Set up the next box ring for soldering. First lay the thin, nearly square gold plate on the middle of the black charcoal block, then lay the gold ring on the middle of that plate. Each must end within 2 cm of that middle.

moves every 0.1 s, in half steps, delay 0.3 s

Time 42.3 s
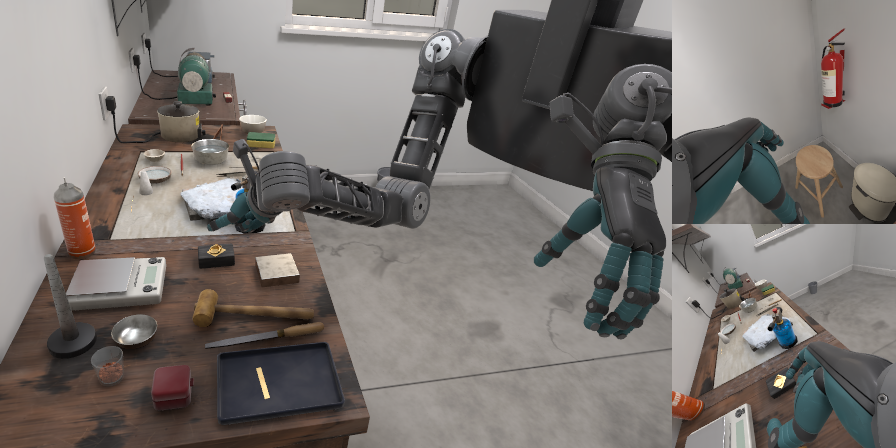C531 R456612431424565505533532589041t515509617i515585618m507543574r490541565e544609461 L571573347467594492493506600096t515512623i521394624m504394625r487393622e662546333

hold
R500500500
hold
hold
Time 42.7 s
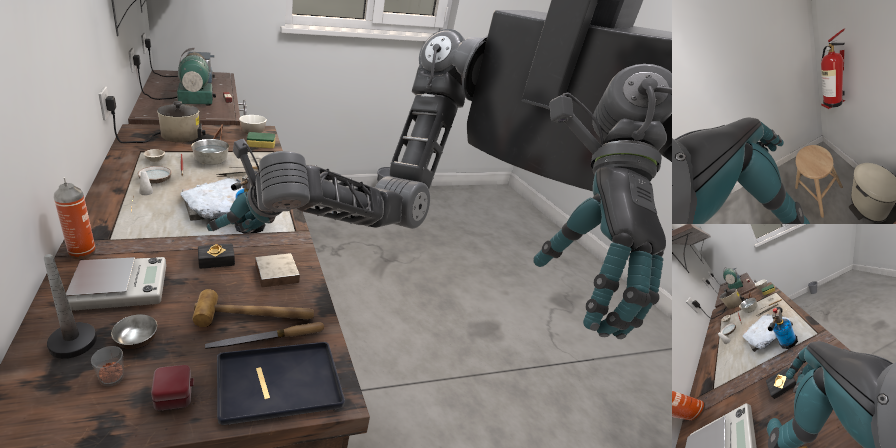C531 R456612431424565505533532589041t515509617i515585618m507543574r490541565e544609461 L571573347467594492493506600096t515512623i521394624m504394625r487393622e662546333

hold
hold
hold
hold
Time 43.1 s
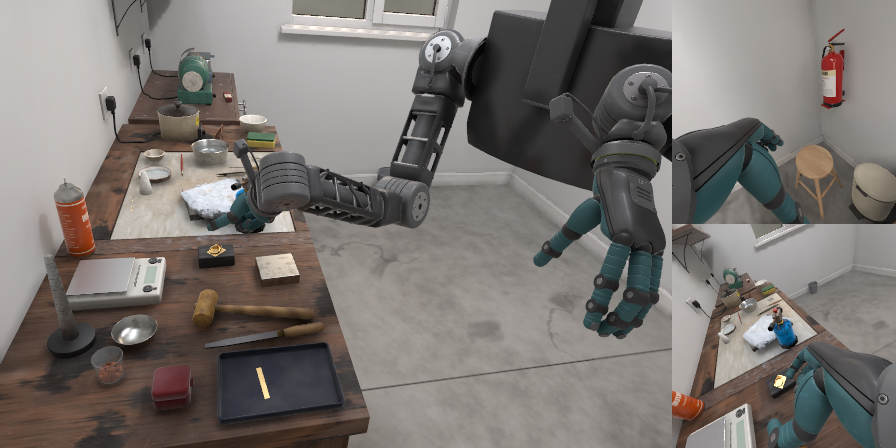C531 R456612431424565505533532589041t515509617i515585618m507543574r490541565e544609461 L571573347467594492493506600096t515512623i521394624m504394625r487393622e662546333

done
